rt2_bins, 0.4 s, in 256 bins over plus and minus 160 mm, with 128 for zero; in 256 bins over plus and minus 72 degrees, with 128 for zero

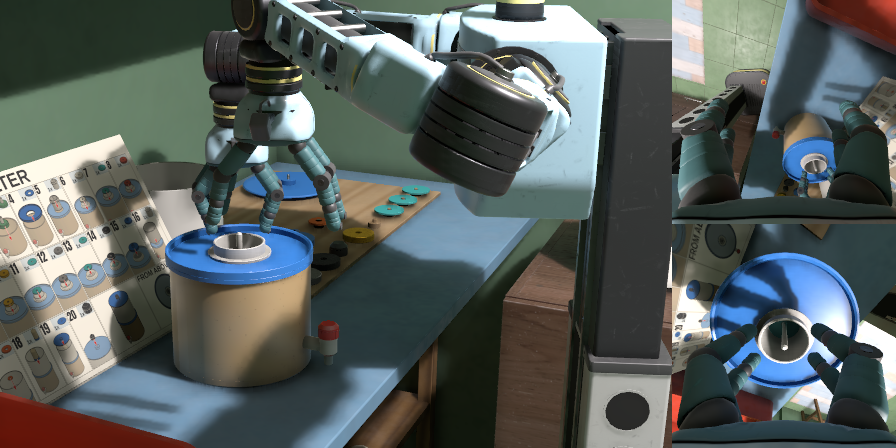R 416 30 201, 0 0 -100, -99 -17 0, 55, tips 19 -36 131, 19 36 131, -19 36 131, -19 -36 131. L 330 286 296, 0 -1 -100, 100 -5 0, 112, tips 18 66 131, 19 -66 131, -19 -66 131, -19 66 131. Base. Camera 182 1366 640, 7 -95 -31, -100 -8 1

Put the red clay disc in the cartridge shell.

0 141 54 120 128 128 131 124 128 128 128 128 128 128 128 128 128 128 128 128 128 128 128 128 128 128 0 128 128 128 128 128 128 128 128 128 128 128 128 128 128 128
